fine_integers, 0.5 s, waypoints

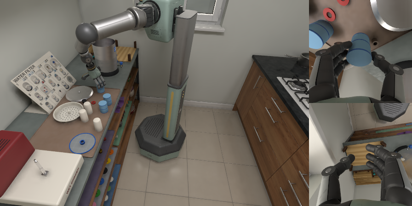R 437 -401 1222, 1 -1 -100, -28 96 -1, 25, tips 0 -23 145, 23 21 147, 0 21 146, -23 20 146. L 384 372 949, -8 -19 -98, 92 -39 0, 49, tips 0 31 145, 23 -27 146, 0 -35 147, -23 -28 146. Base. Camera -443 1181 1723, 31 -69 -66, -90 -44 3
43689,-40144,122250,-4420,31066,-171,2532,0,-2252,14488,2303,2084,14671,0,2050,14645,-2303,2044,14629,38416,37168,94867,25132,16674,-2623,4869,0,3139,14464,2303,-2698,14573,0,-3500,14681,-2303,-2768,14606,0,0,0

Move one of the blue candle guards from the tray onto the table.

43717,-40176,122221,-4542,31092,-153,2527,0,-2227,14499,2303,2059,14658,0,2058,14632,-2303,2077,14639,39596,23289,92867,28053,12032,-2922,3309,0,1802,14145,2303,-2396,14492,0,-1916,14382,-2303,-2366,14506,4,-7,-1
